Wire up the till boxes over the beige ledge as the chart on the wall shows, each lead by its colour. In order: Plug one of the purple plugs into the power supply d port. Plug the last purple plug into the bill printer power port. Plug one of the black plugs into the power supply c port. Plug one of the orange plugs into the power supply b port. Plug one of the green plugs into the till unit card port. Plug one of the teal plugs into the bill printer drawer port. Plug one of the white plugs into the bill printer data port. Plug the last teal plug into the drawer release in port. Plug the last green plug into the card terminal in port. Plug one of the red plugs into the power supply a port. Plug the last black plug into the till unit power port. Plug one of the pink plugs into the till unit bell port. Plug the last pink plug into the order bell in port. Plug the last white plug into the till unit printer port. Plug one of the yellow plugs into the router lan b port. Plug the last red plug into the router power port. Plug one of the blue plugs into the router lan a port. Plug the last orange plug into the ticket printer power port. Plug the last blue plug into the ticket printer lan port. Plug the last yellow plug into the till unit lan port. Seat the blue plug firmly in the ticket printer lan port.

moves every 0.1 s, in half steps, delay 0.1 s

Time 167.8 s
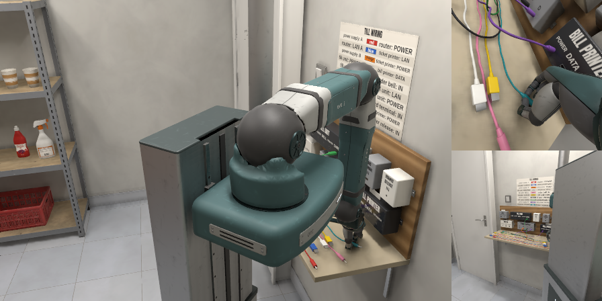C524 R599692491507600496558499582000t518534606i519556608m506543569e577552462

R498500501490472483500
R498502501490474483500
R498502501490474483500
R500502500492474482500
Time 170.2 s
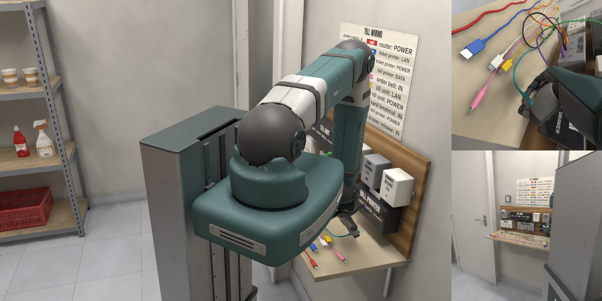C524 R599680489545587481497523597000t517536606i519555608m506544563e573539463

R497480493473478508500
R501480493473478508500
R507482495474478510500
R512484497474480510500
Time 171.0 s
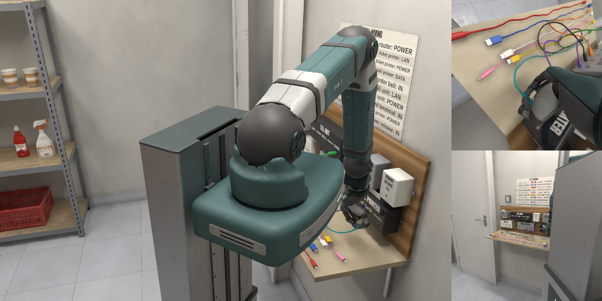C524 R604673488543583465471550581000t517536606i519555608m506544563e573532461

hold
R500498500
R502498499500504500500
R509500500502514504500
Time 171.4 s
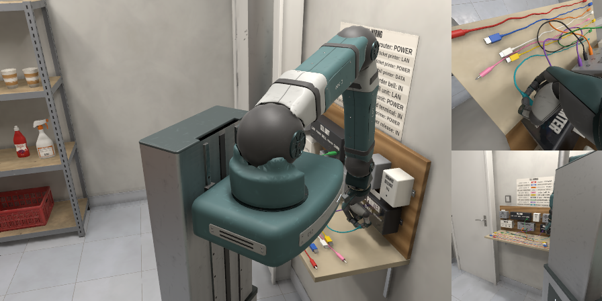C524 R604673488543583464471550581000t517536606i519555608m506544563e573532460

R516502502502524505500
R517502503502522505500
R512500503501512502500
R509500500
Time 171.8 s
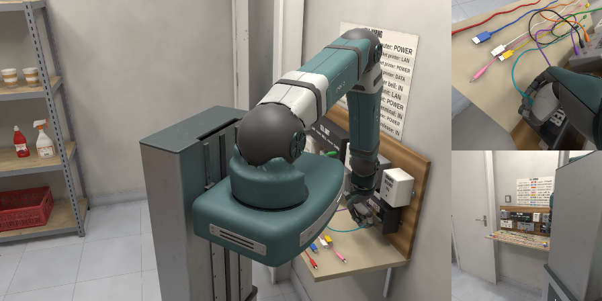C524 R607674488535585460482548586000t517536606i519555608m506544563e575533459

R507500501
R505500502500500500500
R504500500
R503498501501498497500
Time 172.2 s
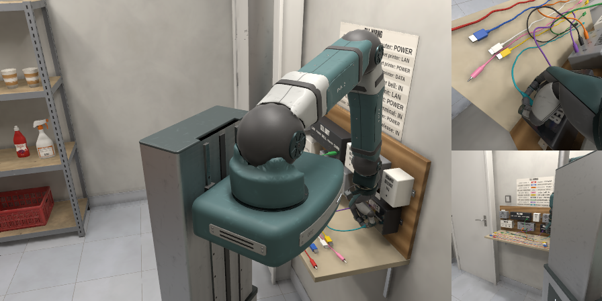C524 R609674488535585459482548586000t517536606i519555608m506544563e575534459

R503496501505496496500
R501496502506496493500
R501496502506496493500
hold
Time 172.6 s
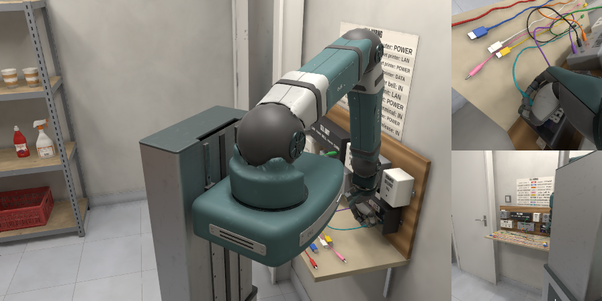C524 R609673488539584463482547587000t517536606i519555608m506544563e575533459

hold
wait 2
R503498501t503514492m500501499
R505498502t503519489i504482487
R507498501t503520488i504481486
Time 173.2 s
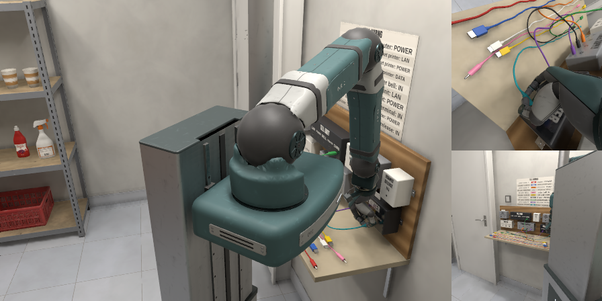C524 R609673489540584464481546587000t518536606i519556608m506545563e575533459

R507498501t503520487i505480485
R510498502
R512498503
R512498503
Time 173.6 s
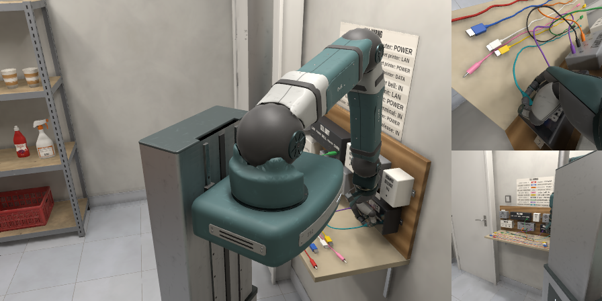C524 R610673489540584464481546587000t518536606i519556608m506545563e576533459

R512498503
R515498504
R515498504
R518496505
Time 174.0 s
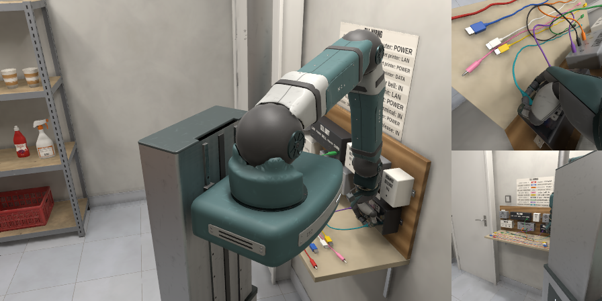C524 R611673489540584463481547586000t519537605i519556608m506545563e576534459

R520496506
R521498508
R523498507502502499500
R519498504
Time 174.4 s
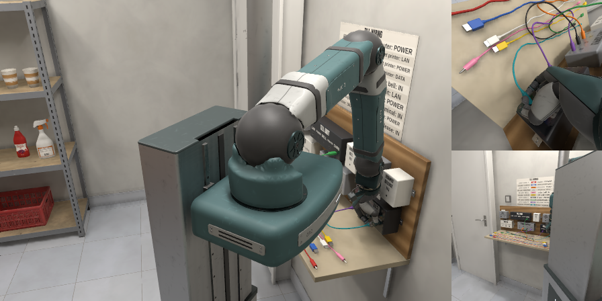C524 R612673489540584463481547586000t520537605i519556608m506545563e576534458

R520498506
hold
R520498506
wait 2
R512498503502500499500
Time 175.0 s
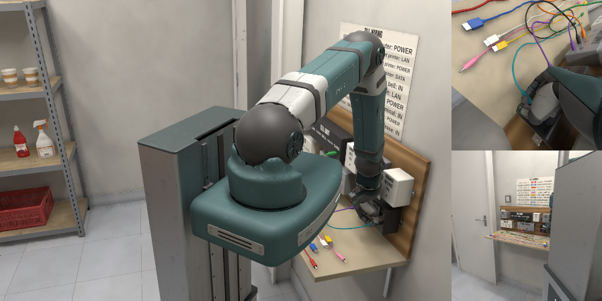C524 R613673489540584463482547586000t521537604i519556608m506545563e577535458

R505498502
R500500500500500500500
R495500498
R494500496
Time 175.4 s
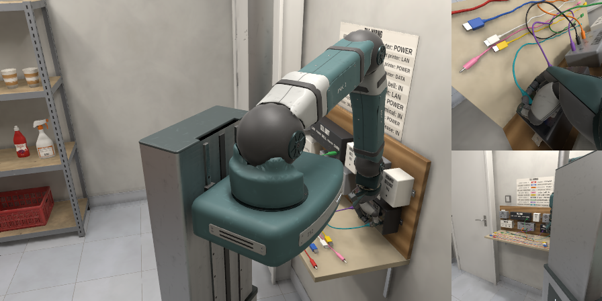C524 R613673489540584464481547586000t520537605i519556608m506545563e576534458

hold
hold
R499500498500500500500
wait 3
Rt501512493i503487492
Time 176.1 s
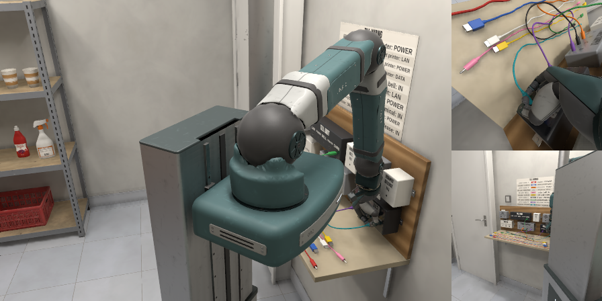C524 R612673489540584464481547587000t519537605i519556608m506545563e576534458

Rt500502499i500497499
Rt500498500i500501500
Rt500497501i499504500
Rt500493500i499509499m500499502
R501500497t499490502i499511499m500499505
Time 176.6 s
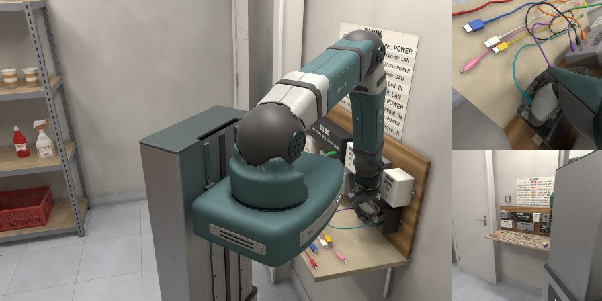C524 R612673489540584464481547586005t519533606i518561608m506545563e576534458

Rt499493501i499507499m500500506
Rt499498501i500502500m500500506
Rm500500506
Rm500499505
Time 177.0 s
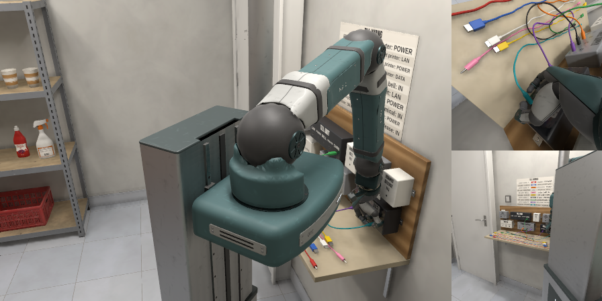C524 R612673489540584464481547586015t518526607i517567608m506545570e576534458

R495494502
R481484506500496500500
R470468507m500500501
R469448505503504501500
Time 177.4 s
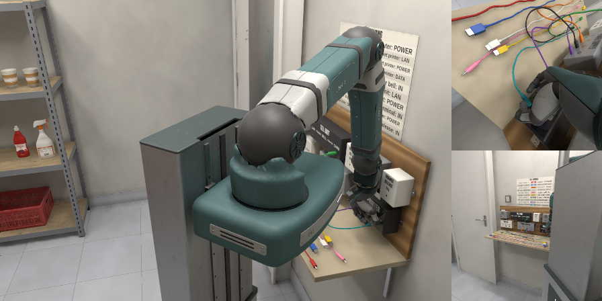C524 R610671490541584464480547586013t517527607i517567608m506544574e575532459

R476442500507514501500
R481454496510522502500
R484470494512528503500
R487480495514530502500
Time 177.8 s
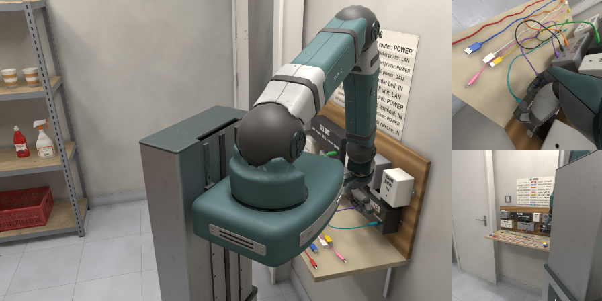C524 R604660490536587465490541591013t517527607i517567608m506544574e571521457

R489486494512526503500
R494492496507514501500
hold
hold
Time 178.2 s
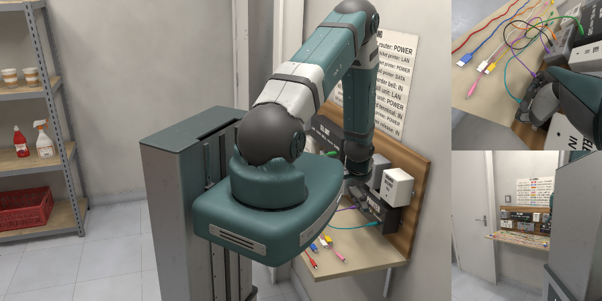C524 R602658489529590467503534594013t517527607i517567608m506544574e570518456

hold
hold
hold
R502500499
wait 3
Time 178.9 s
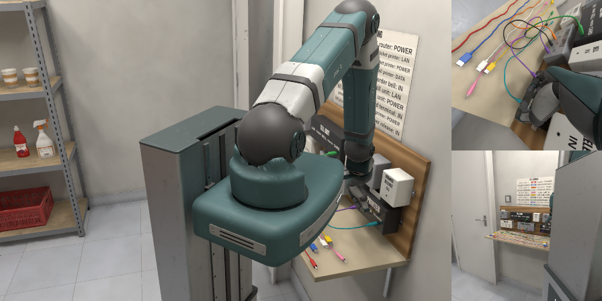C524 R603658489529590467503534594013t517527607i517567608m506544574e570518456

Ri500500501
Rt500496507i498506509
Rt501483515i497520516
Rt499469516i498532514
Rt499468509i500527506
Rt499477501
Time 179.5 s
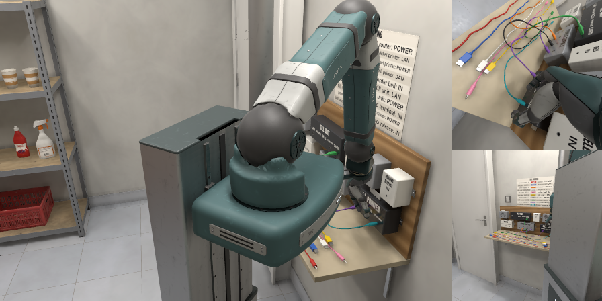C524 R603658489529590467503534594050t517504624i514594625m506544574e570518456

Rt498490499i501507499
Rt498496499
hold
hold
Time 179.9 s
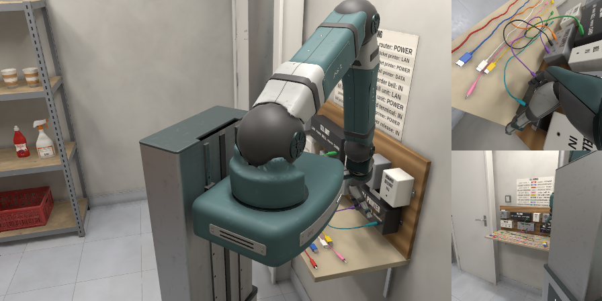C524 R603658489529590467503534594071t515488623i516605624m506544574e570518456

R492500497508514503500t500514501i499491501
R487500495515528504500t500517501i499489501
R486498493518532505500t500515501i500485501
R485498491518532505500t500512500i500487500
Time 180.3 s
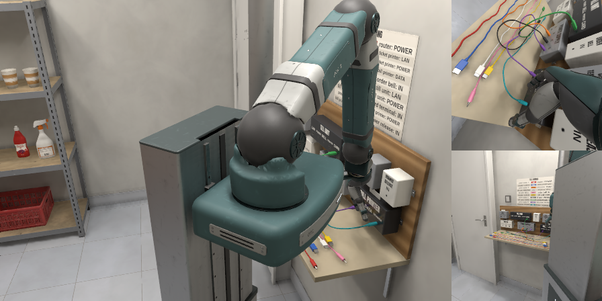C524 R601658488523592469515528595053t515502624i515595625m506544574e570517455

R485498491518532505500t500514500i500487500
R486498493518532507500t500513500i500488500
R486500493518532507500t500511500i500488500
R485500491520532506500t500509500i500488500
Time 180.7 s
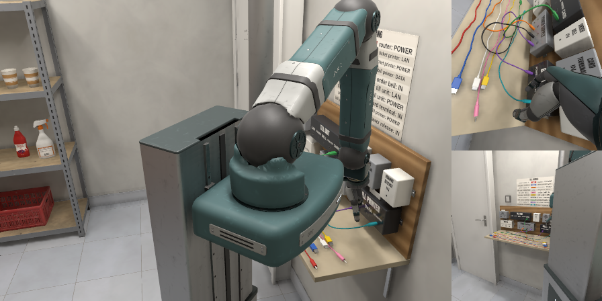C524 R597658487512597478537516592030t515517624i515579625m506544574e570516455

R485500491520532506500t500508500i500489500
R485500491521530508500t500502500i500495500
R484500489519530509500t500503500i500496500
R484500489519530509500t501503499i501496499
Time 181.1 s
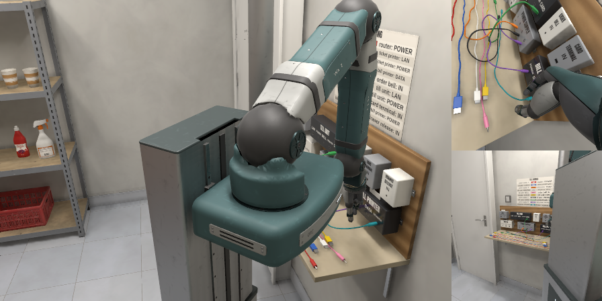C524 R594658486503600491557506582017t515524625i515568625m506544574e570517455

R485500491521530508500t501514497i502486497m500500498
R483502492522528510500t500505499i500495499m500500499
R483502490522528510500t501511497i501490497m500500498
R484502489524528509500t500494502i499508502m500500501
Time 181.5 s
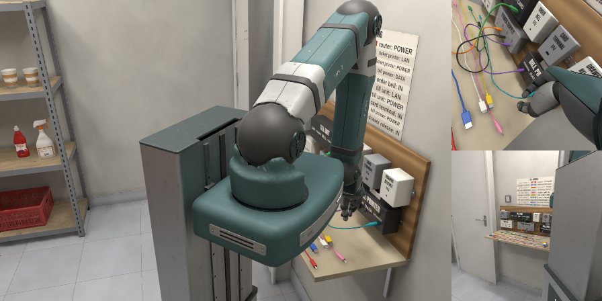C524 R590658485495600507573498568004t516533623i516559624m506544573e571518455

R484502489524528509500i499508502
R484502489523526512500
R483502490523526512500
R483502490525526511500
